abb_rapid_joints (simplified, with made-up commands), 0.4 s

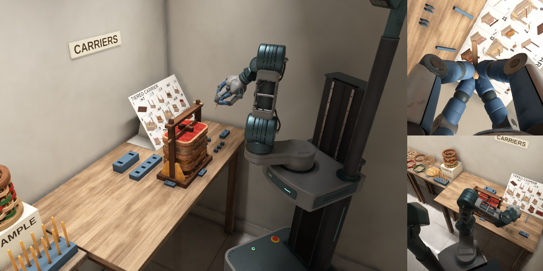R joints 20 115 0 121 -58 36 -22, 188 -431 1068, 45 -53 -72, 21 -72 66, 3, tips 0 -13 156, 15 0 157, 0 9 157, -9 0 157. Torso joints 583. Base. Camera 899 775 1646, -41 -77 -49, -89 45 2
MoveAbsJ [20.2,114.7,0.1,121.2,-58.5,35.9,-21.7], v10, fine, tool0;
g_MoveTo 3.5;
Set_thumb [0.0,-13.2,156.4];
Set_index [15.0,0.0,156.6];
Set_middle [0.0,9.2,157.3];
Set_ring [-9.3,0.0,157.2];
Set_torso [583.0];
Set_base [0.0,0.0,0.0];

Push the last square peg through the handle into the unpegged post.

MoveAbsJ [11.0,115.6,-19.2,128.1,-56.5,41.5,24.0], v300, fine, tool0;
g_MoveTo 0.0;
Set_thumb [0.0,-2.9,151.2];
Set_index [-0.7,0.0,148.2];
Set_middle [0.0,-8.3,146.6];
Set_ring [8.5,0.0,146.5];
